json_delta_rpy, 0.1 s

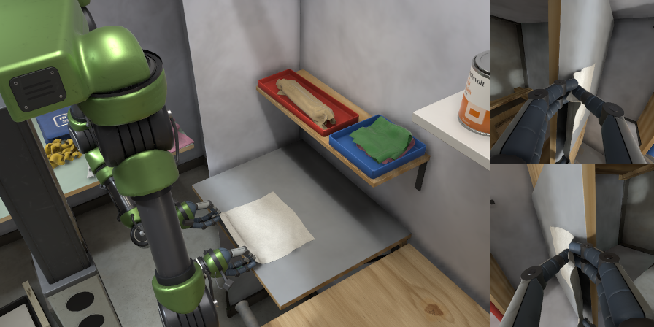R 323 -125 930, 87 0 -49, -49 5 -87, 0, tips 0 -7 146, 12 3 147, -12 3 148. L 322 89 930, 87 1 -50, 50 0 87, 0, tips 0 8 146, 12 0 146, -12 -5 148. Base. Camera -50 -884 1997, 35 68 -64, 86 -50 -7

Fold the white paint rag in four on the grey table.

{"right": {"position": {"x": -0.8, "y": -0.3, "z": -0.8}}, "left": {"position": {"x": -0.4, "y": 0.1, "z": -0.7}}}
